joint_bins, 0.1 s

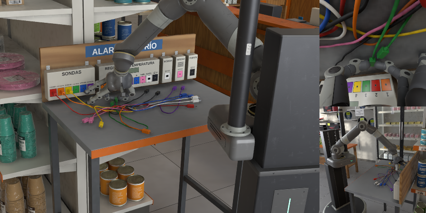R joints -41 46 5 91 -58 32 -14, 629 443 11, 50 7 -86, -4 100 6, 8, tips 0 -18 157, 30 121 160, 0 14 159, -30 126 155. Torso joints 728. Camera -1175 636 687, 91 -20 -36, -20 -98 4

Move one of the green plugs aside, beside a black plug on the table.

130 125 129 130 129 129 125 0 128 128 128 128 129 128 128 128 128 128 128 128 128
